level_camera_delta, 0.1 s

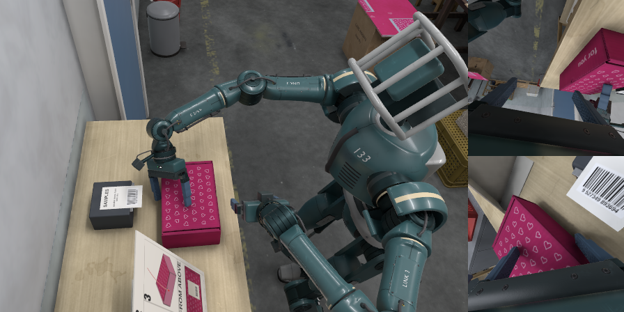R -109 944 619, 18 82 -55, -78 46 42, 110. L 123 874 575, -17 69 70, -98 -7 -16, 110. Base. Camera 1014, 6 76 64, 100 -7 0

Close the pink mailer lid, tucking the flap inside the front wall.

R497505500505500501499 L509475459500500495500 B500500500
